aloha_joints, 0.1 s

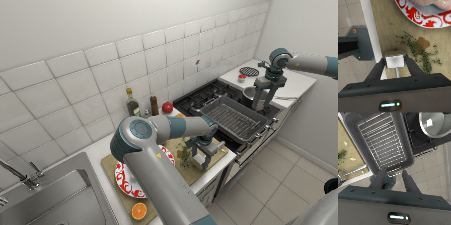R joints 128 61 -111 108 -69 97 -113, 520 -387 230, -1 0 -100, -37 -93 0, 56. L joints 115 13 -118 112 -74 63 7, 503 17 52, -1 4 -100, 99 14 0, 70. Torso joints 697. Base. Camera 190 346 788, 66 -35 -67, -51 -86 -4
[2.002, 0.229, -2.067, 1.956, -1.286, 1.108, 0.119, 0.54, 2.242, 1.067, -1.938, 1.893, -1.203, 1.696, -1.968, 0.44, 0.697, 0.000, 0.000, 0.000]

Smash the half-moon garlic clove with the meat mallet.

[2.020, 0.203, -2.059, 1.929, -1.242, 1.150, 0.103, 0.54, 2.242, 1.067, -1.938, 1.893, -1.203, 1.696, -1.968, 0.44, 0.697, 0.000, 0.000, 0.000]
